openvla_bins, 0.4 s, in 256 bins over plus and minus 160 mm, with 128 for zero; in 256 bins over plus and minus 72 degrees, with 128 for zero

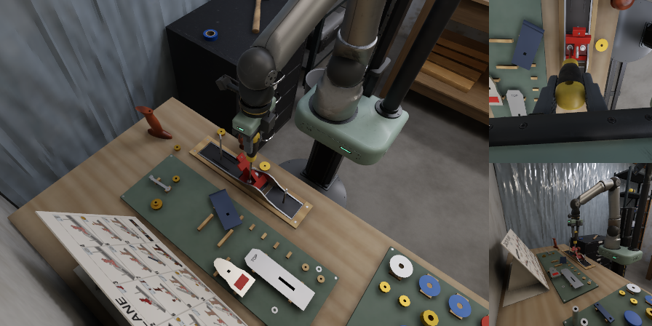R 20 -49 786, -2 57 82, 54 -69 49, 31. Base. Camera 1639, 3 -57 -82

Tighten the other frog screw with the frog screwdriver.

128 125 125 129 116 111 50 128 128 128
